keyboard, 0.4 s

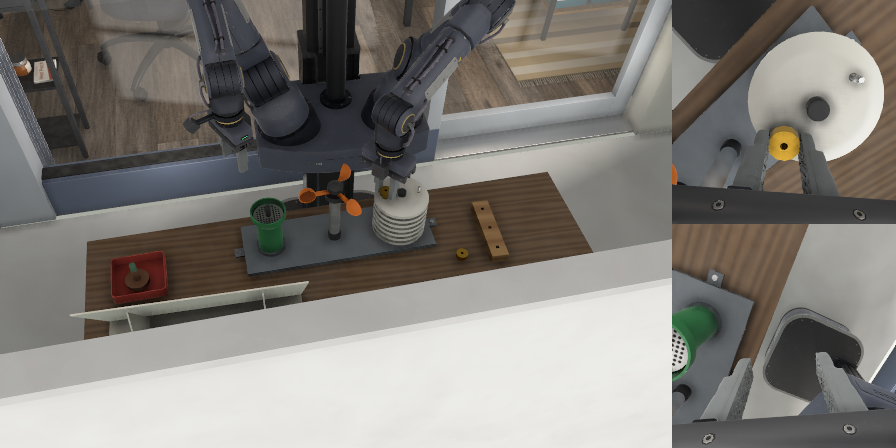R -218 1089 1093, 0 100 0, -63 0 78, 55. L 125 1125 1032, 0 100 0, 81 0 -58, 25. Base. Camera 1262, 1 77 64, 100 -1 0

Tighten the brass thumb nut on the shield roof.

L> z11
